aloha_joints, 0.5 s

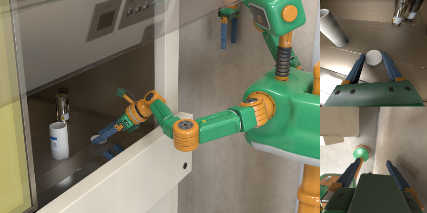R joints 155 -1 147 43 16 115 157, 346 -251 1190, 0 0 -100, 0 -100 0, 80. L joints 74 60 -69 102 -143 71 63, 538 309 987, 76 26 -60, 32 -95 0, 53. Torso joints 766. Camera -420 1545 1734, 47 -79 -38, -86 -51 0
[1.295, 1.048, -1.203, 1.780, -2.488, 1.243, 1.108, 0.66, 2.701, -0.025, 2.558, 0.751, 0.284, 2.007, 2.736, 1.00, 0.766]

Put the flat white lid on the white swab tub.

[1.329, 1.040, -1.186, 1.776, -2.460, 1.283, 1.085, 0.52, 2.702, -0.025, 2.558, 0.752, 0.284, 2.007, 2.735, 1.00, 0.766]
